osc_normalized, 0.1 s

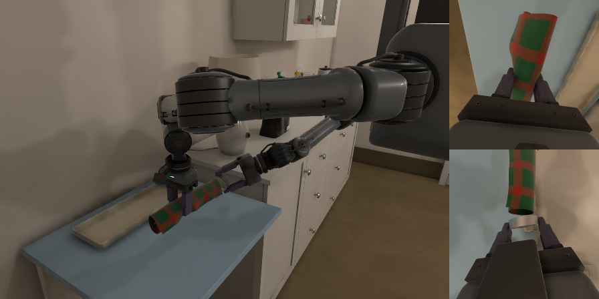R 508 133 117, 65 64 -40, 41 14 90, 58. L 500 343 121, 0 0 -100, 100 3 0, 42. Base. Camera -55 885 603, 55 -75 -37, -80 -60 1

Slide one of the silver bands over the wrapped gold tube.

[-0.009, 0.033, -0.012, -0.029, 0.000, 0.024, -0.11, 0.000, 0.000, 0.000, 0.000, 0.000, 0.000, 0.22, 0.000, 0.000, 0.000]
